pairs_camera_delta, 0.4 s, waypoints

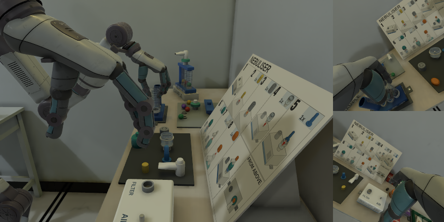R -105 29 356, 2 93 37, 100 2 -8, 119, tips 21 -14 152, 30 130 154, 6 130 155. L -47 -69 903, 4 92 39, -100 2 6, 20, tips 22 -37 153, 30 -76 154, 6 -79 154. Base. Camera 1187, -2 -93 -38

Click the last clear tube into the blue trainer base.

R: position x=+0 y=+0 z=+0 | L: position x=+1 y=+13 z=+5 rotation rx=+0.0 ry=+0.0 rz=-0.1 grip=-15 thumb thumb_x=+1 thumb_y=-16 thumb_z=-4 index index_x=-1 index_y=+10 index_z=-3 middle middle_x=+1 middle_y=+7 middle_z=-3 | base forward=+0 left=+0 turn_left=+0.0
